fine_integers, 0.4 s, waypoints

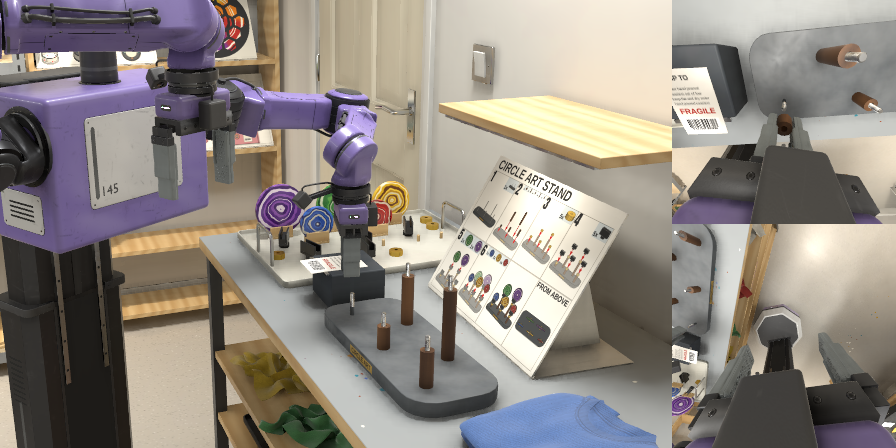R 404 -130 359, 0 0 -100, 0 -100 0, 94. L 388 248 120, 1 0 -100, 69 -73 0, 21. Base. Camera 1250 -943 665, -57 76 -30, 80 60 0
40382,-12983,35891,-31412,9,2,9400,38763,24813,12020,29185,11618,83,2084,0,0,0

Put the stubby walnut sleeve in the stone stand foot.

40391,-12947,35886,-31416,8,-2,9400,38791,24919,8144,29208,11605,43,1315,-1,5,0
